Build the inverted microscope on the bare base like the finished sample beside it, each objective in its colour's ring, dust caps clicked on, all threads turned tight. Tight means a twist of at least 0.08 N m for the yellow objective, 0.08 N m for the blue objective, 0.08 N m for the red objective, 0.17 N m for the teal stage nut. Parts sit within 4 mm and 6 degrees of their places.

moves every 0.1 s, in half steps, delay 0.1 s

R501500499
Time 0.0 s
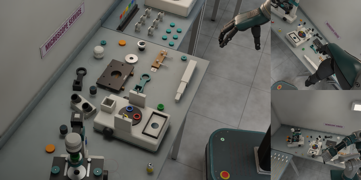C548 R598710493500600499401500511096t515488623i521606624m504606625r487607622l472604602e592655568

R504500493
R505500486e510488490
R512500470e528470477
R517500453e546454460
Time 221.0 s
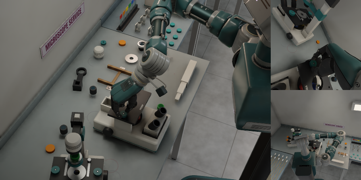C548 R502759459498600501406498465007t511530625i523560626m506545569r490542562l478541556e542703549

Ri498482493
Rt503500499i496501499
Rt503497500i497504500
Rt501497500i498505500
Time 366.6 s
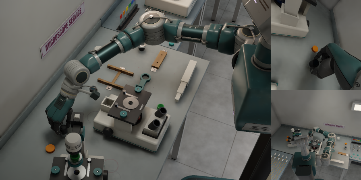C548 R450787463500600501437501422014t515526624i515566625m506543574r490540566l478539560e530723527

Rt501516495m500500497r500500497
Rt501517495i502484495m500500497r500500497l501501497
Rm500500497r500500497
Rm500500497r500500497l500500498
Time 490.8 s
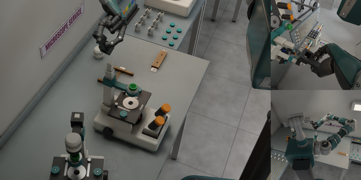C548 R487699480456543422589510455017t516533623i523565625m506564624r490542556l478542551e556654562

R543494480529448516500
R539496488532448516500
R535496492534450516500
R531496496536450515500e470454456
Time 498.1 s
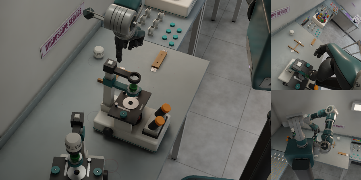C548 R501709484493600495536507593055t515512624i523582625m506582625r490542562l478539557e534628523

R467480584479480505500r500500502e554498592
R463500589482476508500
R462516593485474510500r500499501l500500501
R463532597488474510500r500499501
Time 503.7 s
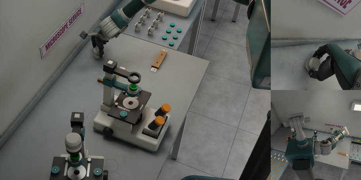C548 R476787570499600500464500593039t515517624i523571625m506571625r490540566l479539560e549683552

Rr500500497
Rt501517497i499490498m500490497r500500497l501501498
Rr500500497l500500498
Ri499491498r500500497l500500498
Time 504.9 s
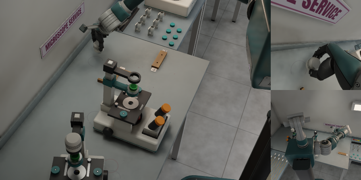C548 R476776569499600500464500593037t515518624i524570625m506570625r490541557l478541552e551676556

R514396444r499501499l500500499
R518400434501498499500e513446515
R520404426e509448511
R523408420500496500500
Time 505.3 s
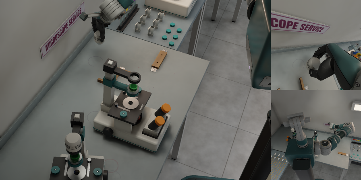C548 R478755559499600500464499593037t515518624i524570625m506570625r490542556l478542551e555664561

R526410420500494500500
R529414420500492500500
R532416417500492500500
R533416416500494500500
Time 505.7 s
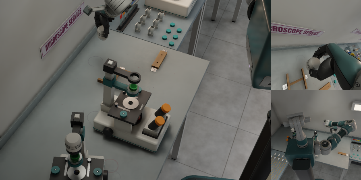C548 R483737543498600501461499592037t515518624i524570625m506570625r490542556l478542551e557655563

R534416414500494500500e493458487
R537420414500492500500
R538424413501492501500
R543428411501492501500
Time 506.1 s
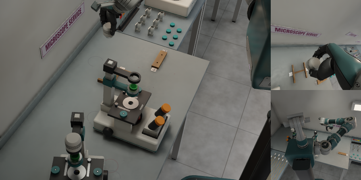C548 R489721527498600501456498590037t515518624i524570625m506570625r490542556l478542551e556647561

R544432410500492500500
R545440405500492500500
R547448401499492501500
R548466394501490501500e457462443
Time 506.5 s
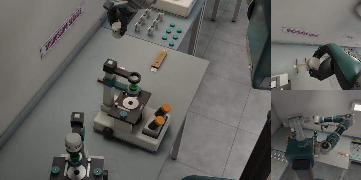C548 R498707509496600501451497587037t515518624i524570625m506570625r490542556l478542551e552640555

R548482391501490501500e453450425
R546506390501490501500e448456412
R544528395500490500500e449468405
R534550417500492500500e452494417
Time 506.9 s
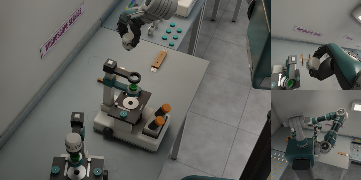C548 R507703487494600502445495584037t515518624i524570625m506570625r490542556l478542551e542631541

R522558441500494500500e460518438
R513554466e471530461
R508538483
R504520493
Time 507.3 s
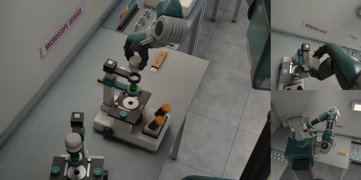C548 R511714474494600502442495581037t515518624i524570625m506570625r490542556l478542551e533633526

hold
R503500497
hold
hold
hold
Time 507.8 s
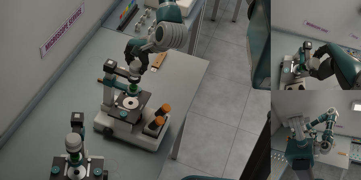C548 R512717473494600502442495581037t515518624i524570625m506570625r490542556l478542551e532635525

hold
R501500499
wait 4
R500502497500500503500
R500506497
R503510497500500503500
R503508497
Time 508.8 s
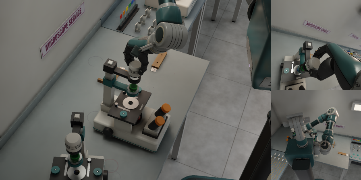C548 R511718473493600502442495581037t515518624i524570625m506570625r490542556l478542551e532635525

R503506497
R500504497
R501504499
R501504499
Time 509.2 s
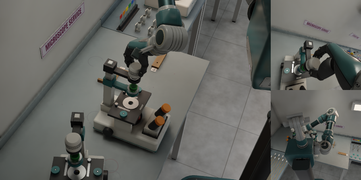C548 R511719473492600501442494581037t515518624i524570625m506570625r490542556l478542551e531636525

R503506497
R503508497
R501510499
R501508499
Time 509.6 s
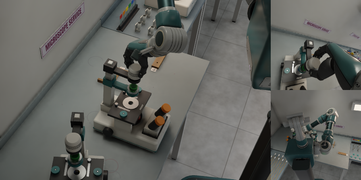C548 R511721473492600501442494581037t515518624i524570625m506570625r490542556l478542551e531637524

R501508499
R501506496
R501504496
R503498497m500492498r500501500
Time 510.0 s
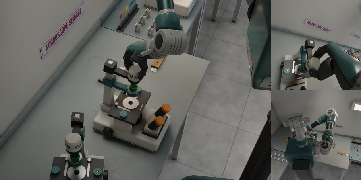C548 R511723473492600502442494581037t515518624i524570625m506570625r490542556l478542551e530639524

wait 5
R501500499t501516497i499492498m499492498
Rt500507499i500497499m500497499
Rt500499500i500501500m501500500
Ri500501500m500501500
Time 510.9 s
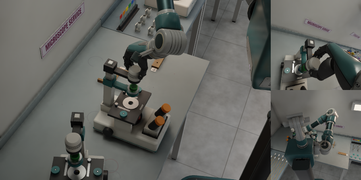C548 R511723473492600502442494581038t515518624i524570625m506570625r490543556l478542551e530639524

Rt500499500i500502500m500502500
Rt500499500i500502500m500503500
Rt500496500i500504500m500504500
hold
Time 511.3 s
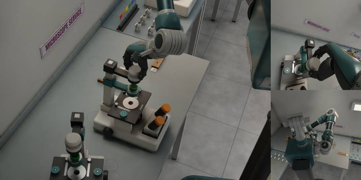C548 R511723473492600502442494581043t515515624i524573625m507573625r490543556l478542551e531639524

Rt500499500i500504500m500504500r500499502l500499502
Rt500502500r500499504l500499503
Ri500503500r500497505l501498506
R501492496t500498500i500504500m500504500r500499506l501500504
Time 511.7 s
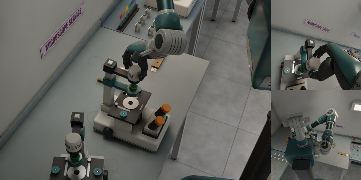C548 R511723473492600502442494581048t515514624i524577625m507578625r490542559l478540553e531639524

R503482497t501500500i500502500m500501500l501500502
R503466497t500495500i500506500m500506500r500501503l500500502
R504450496t500493500i500508500m500507500r500500502
R522450480l500500502
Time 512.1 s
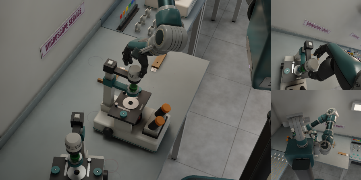C548 R511718473492600502442494581056t515512624i524583625m507582626r490541564l478540557e531637525

R545458458r500499501e501452455
R558476445l501500501e495454432
R558490447r500500501e492474435
R547498462l501499501
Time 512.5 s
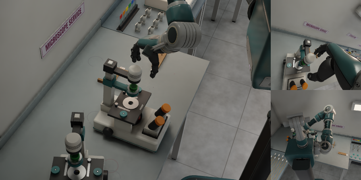C548 R519711465492600501442494581066t515507624i524587625m507587625r490540566l479540559e532628517

R532496478
R518496490
hold
R503498497
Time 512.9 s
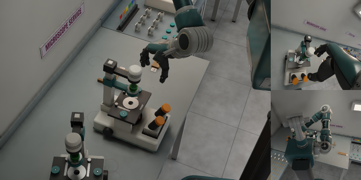C548 R525710461492600501442494581066t515506624i524587625m507587625r490540566l479539560e531627510

hold
hold
hold
hold
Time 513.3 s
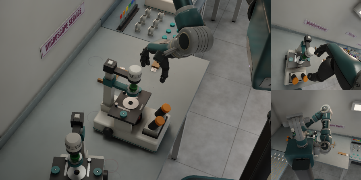C548 R525710461492600501442494581066t515506624i524587625m507587625r490540566l479539560e531627510

hold
hold
hold
hold
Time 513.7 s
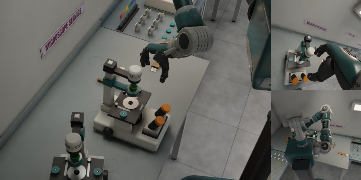C548 R525710461492600501442494581066t515506624i524587625m507587625r490540566l479539560e531627511

done
